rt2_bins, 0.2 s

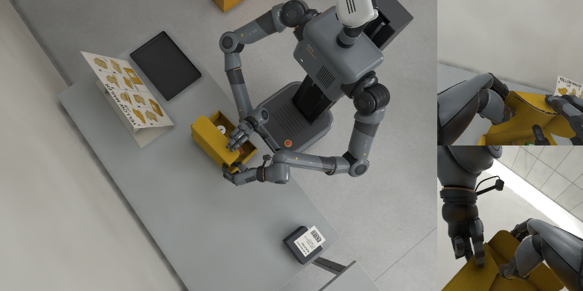R 587 47 239, 99 14 -8, 7 12 99, 54, tips 17 11 123, 27 83 125, 6 81 125, -13 40 67. L 636 90 201, 16 -86 -49, -99 -17 -3, 1, tips 16 -38 123, 24 -56 124, 6 -56 124, -14 -43 56. Base. Camera 792 248 1511, -13 -18 -97, -81 58 0

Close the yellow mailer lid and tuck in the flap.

0 113 127 140 128 128 128 114 128 128 128 128 128 128 128 128 128 128 128 128 128 128 128 128 128 128 255 128 128 128 128 128 128 128 128 128 128 128 128 128 128 128
